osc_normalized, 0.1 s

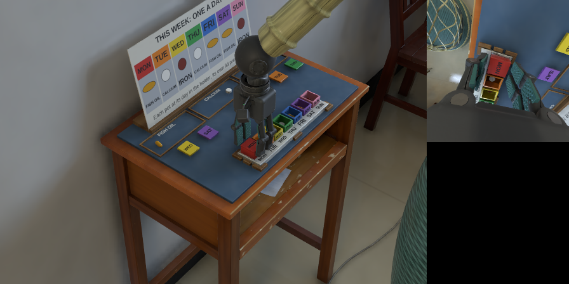R 590 27 854, 0 0 -100, 100 6 0, 49. Camera -178 977 1929, 51 -55 -66, -74 -68 -1

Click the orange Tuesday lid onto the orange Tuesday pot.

[0.001, 0.003, 0.025, 0.000, 0.000, 0.000, 0.03]
